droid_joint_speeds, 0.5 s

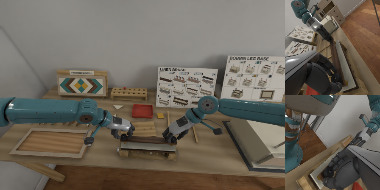R joints 85 46 -104 103 112 -48 -62, 391 -129 923, 0 0 -100, -24 97 0, 31, tips 15 24 124, 21 70 126, 4 69 125. L joints 85 49 -106 117 74 -35 -3, 389 107 924, 1 1 -100, -28 96 1, 30, tips 15 -24 124, 22 -69 125, 4 -69 125. Torso joints 363. Base. Camera 133 4 1425, 74 4 -67, 5 -100 0

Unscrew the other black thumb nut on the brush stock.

[0.25, 0.15, -0.42, 0.47, -1.32, 0.59, 2.13, 0.68, 0.002, 0.000, 0.000, 0.000, 0.000, 0.000, 0.000, 0.000, 0.000, -0.15, -0.23, 0.29, -0.51, 1.07, -0.62, -1.86, 0.68, 0.000, 0.000, 0.000, 0.000, 0.000, 0.000, 0.000, 0.000, 0.000, 0.001, 0.000, 0.000, 0.000]
